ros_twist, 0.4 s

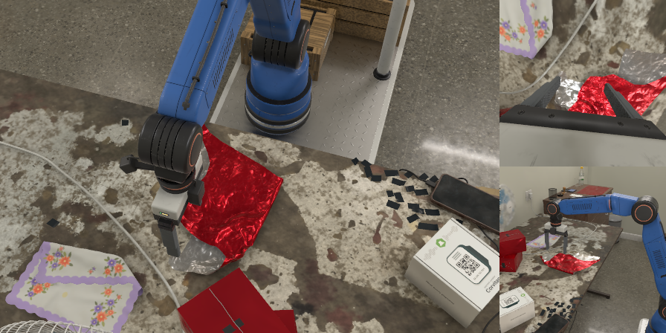R 997 -66 788, 0 0 -100, -100 0 0, 110. Camera 1545 244 1914, -53 -17 -83, -30 95 0

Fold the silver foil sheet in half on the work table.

twist: {linear: {x: -0.001, y: -0.010, z: -0.002}, angular: {x: 0.00, y: -0.02, z: 0.35}}
gripper: {position: 0.110}
